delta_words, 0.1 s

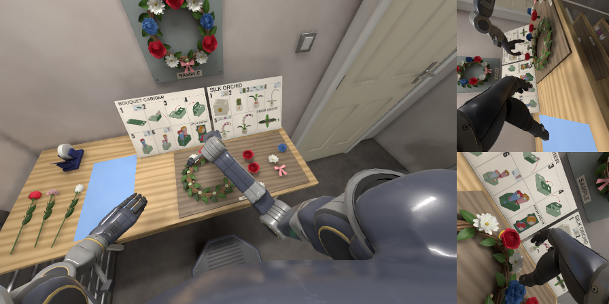R -60 584 437, 25 93 27, -47 -13 87, 78, tips 15 0 125, 24 93 126, 7 93 126, -10 40 66, -22 39 60. L -356 575 135, -40 73 56, -75 10 -66, 96, tips 15 12 123, 21 -106 124, 4 -106 125, -13 -107 122, -28 -104 102. Base. Head -15 55. Camera 709, 0 82 57, 100 0 0

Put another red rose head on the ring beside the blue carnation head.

R right 44 down 4 away 4 ccw 9 tipright 5t500500500i500500500m500500500r500500500l500500500 L right 1 tipaway 0 B500500500
